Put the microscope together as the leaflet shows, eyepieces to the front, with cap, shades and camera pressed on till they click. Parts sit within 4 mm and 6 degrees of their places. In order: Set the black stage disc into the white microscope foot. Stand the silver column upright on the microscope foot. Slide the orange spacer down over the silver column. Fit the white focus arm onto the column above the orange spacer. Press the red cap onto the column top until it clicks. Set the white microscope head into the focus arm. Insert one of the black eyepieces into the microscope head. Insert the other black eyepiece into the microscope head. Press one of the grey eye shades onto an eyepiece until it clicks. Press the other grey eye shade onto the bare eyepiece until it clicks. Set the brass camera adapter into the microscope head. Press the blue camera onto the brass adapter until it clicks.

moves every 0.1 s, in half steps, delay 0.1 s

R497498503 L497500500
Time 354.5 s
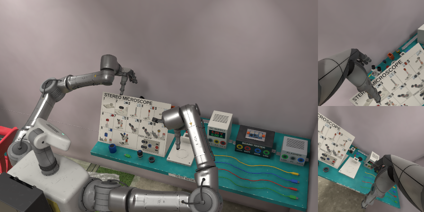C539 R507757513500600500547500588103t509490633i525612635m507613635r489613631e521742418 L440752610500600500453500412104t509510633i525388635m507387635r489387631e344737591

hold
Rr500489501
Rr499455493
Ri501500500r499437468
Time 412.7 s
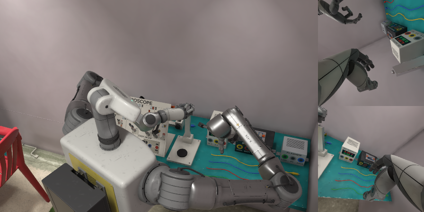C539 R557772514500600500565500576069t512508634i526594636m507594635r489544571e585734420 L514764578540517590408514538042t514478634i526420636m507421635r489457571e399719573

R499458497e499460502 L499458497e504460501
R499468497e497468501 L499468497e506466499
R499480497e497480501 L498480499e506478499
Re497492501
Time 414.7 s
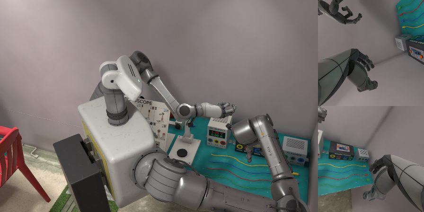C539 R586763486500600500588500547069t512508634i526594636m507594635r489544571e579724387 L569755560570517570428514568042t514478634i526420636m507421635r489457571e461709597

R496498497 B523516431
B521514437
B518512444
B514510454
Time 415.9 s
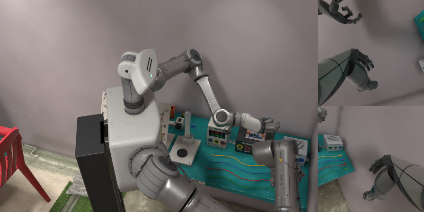C539 R601762453500600500599500516069t512508634i526594636m507594635r489544571e563724362 L609755529588516544454514588042t514478634i526420636m507421635r489457571e519709598

hold
hold
hold
E504500
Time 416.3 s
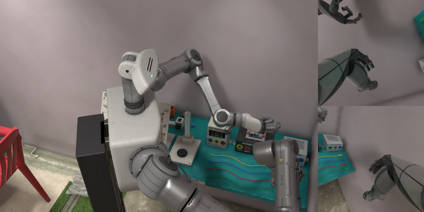C539 R602763453500600500599500516069t512508634i526594636m507594635r489544571e563724362 L610755529588517544454514588042t514478634i526420636m507421635r489457571e519709598

E521502
E548505
E580509
E609513
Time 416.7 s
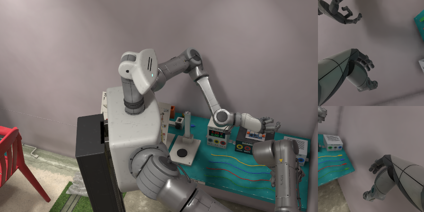C539 R602763453500600500599500516069t512508634i526594636m507594635r489544571e563724362 L610755529588517544454514588042t514478634i526420636m507421635r489457571e519709598

E633515
E650517
E658517
E655517
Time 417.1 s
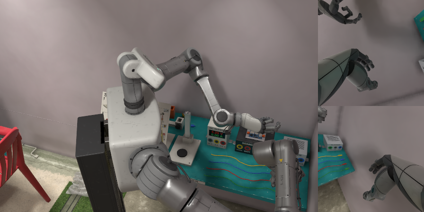C539 R602763453500600500599500516069t512508634i526594636m507594635r489544571e563724362 L610755529588517544454514588042t514478634i526420636m507421635r489457571e519709598

E643516
E622514
E593511
E559507
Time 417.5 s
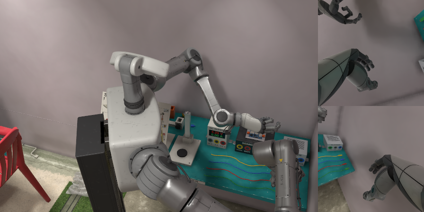C539 R602763453500600500599500516069t512508634i526594636m507594635r489544571e563724362 L610755529588517544454514588042t514478634i526420636m507421635r489457571e519709598

hold
hold
hold
hold
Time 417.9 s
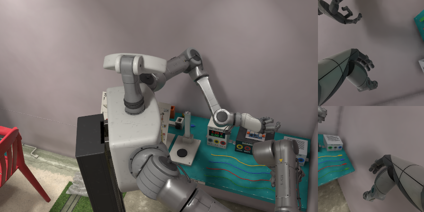C539 R602763453500600500599500516069t512508634i526594636m507594635r489544571e563724362 L610755529588517544454514588042t514478634i526420636m507421635r489457571e519709598

hold
hold
L489500515505504505500m500499500
L480502531508508510500t499504500i500497500m500496500
L472504549514512515500t499507500i500493500m500492500
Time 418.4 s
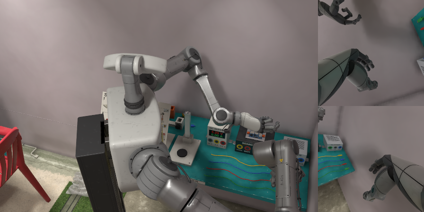C539 R602763453500600500599500516069t512508634i526594636m507594635r489544571e563724362 L608756531589518542455511589042t514478634i526420636m507420635r489457571e518708599

L466506563517516521500t498510500i500490500m500490500e449436538
L461508568520518524500m500492500e443430537
L461508568520520524500t499505500e442436533
L459510564520520524500
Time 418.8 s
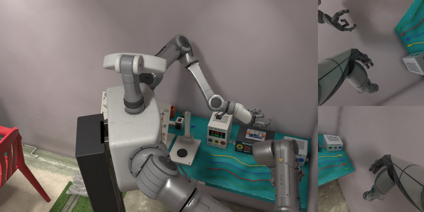C539 R602763453500600500599500516069t512508634i526594636m507594635r489544571e563724362 L601758544590526534466493594062t512488634i526410636m507410635r489457571e507695608

L458512562520518524500
L455514559520518524500
L453516555520518524500
L450518552520518524500
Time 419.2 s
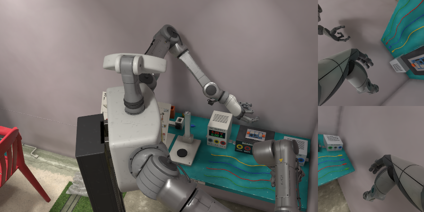C539 R602763453500600500599500516069t512508634i526594636m507594635r489544571e563724362 L592762557589538526483474595064t512489634i526410636m507409635r489457571e493685613

L451518549520516524500
L451520549520516524500
L447520548520518524500
L445520549520518524500
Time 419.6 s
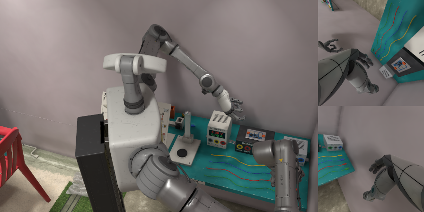C539 R602763453500600500599500516069t512508634i526594636m507594635r489544571e563724362 L581767568584550521501459591064t512489634i526410636m507409635r489457571e479685616

L447520550520518524500
L449522548520518524500
L447522548522518524500
L447522548522518524500
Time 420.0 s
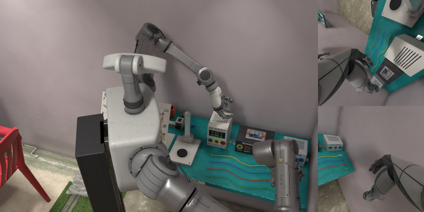C539 R602763453500600500599500516069t512508634i526594636m507594635r489544571e563724362 L569772579577561518522448582064t512489634i526410636m507409635r489457571e471683617

L447520548520518524500
L447522548520518524500
L447522548522516524500
L449522546522516524500
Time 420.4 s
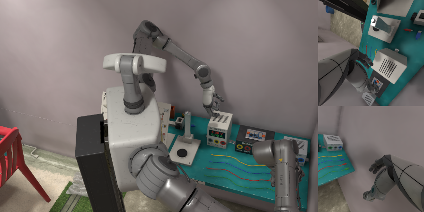C539 R602763453500600500599500516069t512508634i526594636m507594635r489544571e563724362 L557778590568571517543442569064t512489634i526410636m507409635r489457571e468679616

L449522548522518524500
L449522546522518524500
L447522546522518524500
L449522546522518526500
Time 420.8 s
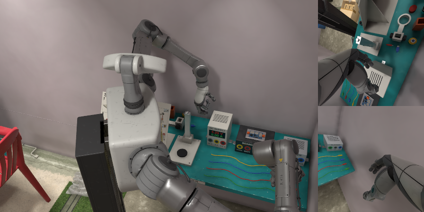C539 R602763453500600500599500516069t512508634i526594636m507594635r489544571e563724362 L545783601557579521562442553064t512489634i526410636m507409635r489457571e468678616

L449522546522516526500
L449524548522518524500
L449524546522518524500
L449524546522518524500
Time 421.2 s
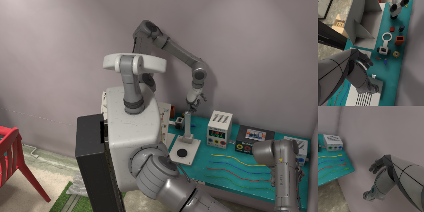C539 R602763453500600500599500516069t512508634i526594636m507594635r489544571e563724362 L533789612545585526578448535064t512489634i526410636m507409635r489457571e468679616

L449524546522518524500
L448524544522518524500
L448524544522518524500
L448524544522518524500
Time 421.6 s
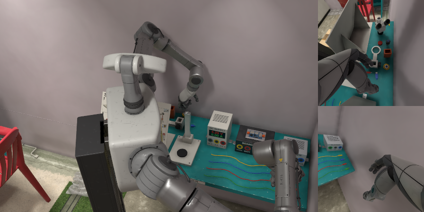C539 R602763453500600500599500516069t512508634i526594636m507594635r489544571e563724362 L522794622534588533590460516064t512489634i526410636m507409635r489457571e470681617

L449526546524518524500
L449526546524518524500
L448526544522518524500
L448524544521518522500
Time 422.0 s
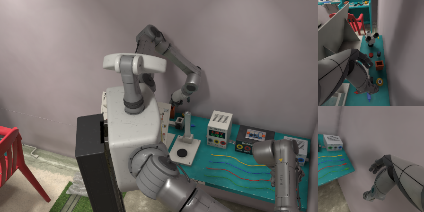C539 R602763453500600500599500516069t512508634i526594636m507594635r489544571e563724362 L510800633523587543597476498064t512489634i526410636m507409635r489457571e472685617

L448526544521518522500
L452528541521518522500
L455528538519516520500
L469532525513512514500
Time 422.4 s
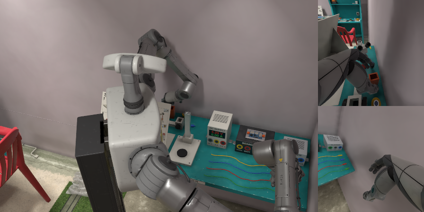C539 R602763453500600500599500516069t512508634i526594636m507594635r489544571e563724362 L499806643515584553598494482064t512489634i526410636m507409635r489457571e474691617

L484534512508506507500
L492530502
L498522498
L500514498
